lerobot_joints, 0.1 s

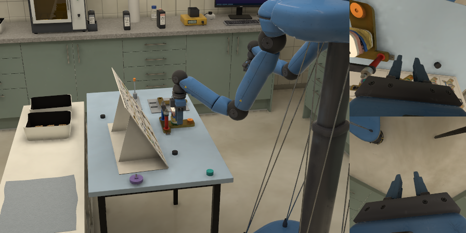R joints 10 30 76 0 -106 60, 600 -308 106, 0 0 -100, 94 34 0, 33. L joints 19 15 99 0 -114 41, 490 358 105, 0 1 -100, -87 50 0, 31. Torso joints 789. Base. Camera -1028 1677 1065, 69 -59 -42, -65 -76 0
{"right_j1.pos": 10.1, "right_j2.pos": 29.9, "right_j3.pos": 76.3, "right_j4.pos": 0.2, "right_j5.pos": -106.3, "right_j6.pos": 60.0, "right_grip.pos": 35, "left_j1.pos": 19.0, "left_j2.pos": 14.8, "left_j3.pos": 99.5, "left_j4.pos": -0.3, "left_j5.pos": -114.0, "left_j6.pos": 41.0, "left_grip.pos": 34, "t1.pos": 788.7, "forward.pos": 0.0, "left.pos": 0.0, "turn_left.pos": 0.0}

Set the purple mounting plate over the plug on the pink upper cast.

{"right_j1.pos": 10.1, "right_j2.pos": 29.9, "right_j3.pos": 76.3, "right_j4.pos": 0.2, "right_j5.pos": -106.3, "right_j6.pos": 60.0, "right_grip.pos": 35, "left_j1.pos": 23.6, "left_j2.pos": 8.6, "left_j3.pos": 105.6, "left_j4.pos": -0.6, "left_j5.pos": -114.1, "left_j6.pos": 36.3, "left_grip.pos": 34, "t1.pos": 788.8, "forward.pos": 0.1, "left.pos": 0.0, "turn_left.pos": 0.0}
